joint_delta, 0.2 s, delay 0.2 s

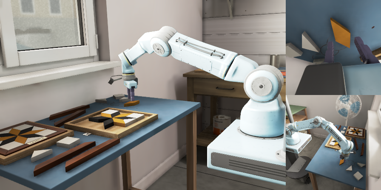R joints -3 64 -36 56 11 81 78, 728 -126 820, 0 0 -100, -78 63 0, 49. Torso joints 441. Camera -136 1040 1146, 54 -81 -22, -83 -55 -4

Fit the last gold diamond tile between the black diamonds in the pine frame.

R497507504512512478504487
